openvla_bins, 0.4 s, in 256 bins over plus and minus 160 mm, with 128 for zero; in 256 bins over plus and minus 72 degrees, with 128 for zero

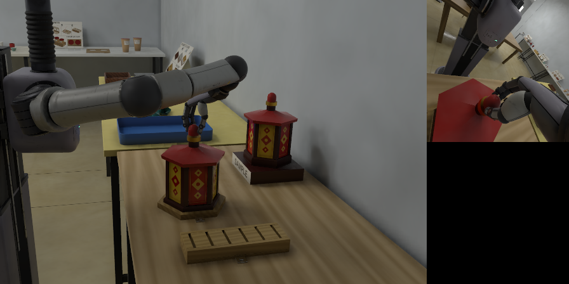R -53 -37 1174, -10 96 25, -84 -22 50, 22, tips 12 22 105, 18 57 106, 3 56 105, -10 50 102. Base. Camera 564, 4 -95 -31

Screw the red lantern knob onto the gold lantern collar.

128 129 129 126 180 145 23 128 130 128 128 127 128 129 127 128 128 128 128 128 128 128
